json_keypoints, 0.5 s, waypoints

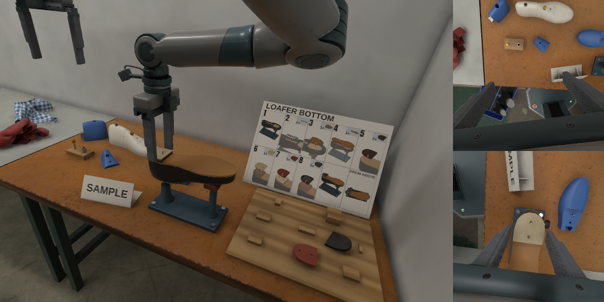R 443 -165 181, 0 0 -100, 98 -21 0, 66. L 547 180 376, 0 0 -100, 0 -100 0, 128. Base. Camera -114 -413 521, 87 10 -48, 16 -98 9
{"right": {"points": [444.0, -164.7, 301.0, 401.4, -156.2, 181.2, 485.4, -174.3, 180.9]}, "left": {"points": [547.7, 180.0, 495.8, 547.5, 105.9, 375.9, 547.4, 253.9, 375.8]}, "base": [0.0, 0.0, 0.000]}

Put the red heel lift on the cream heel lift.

{"right": {"points": [428.6, -219.0, 333.2, 381.6, -209.7, 213.4, 474.5, -229.5, 213.1]}, "left": {"points": [547.8, 180.3, 495.7, 547.7, 106.2, 375.8, 547.5, 254.2, 375.6]}, "base": [0.0, -0.1, 0.000]}
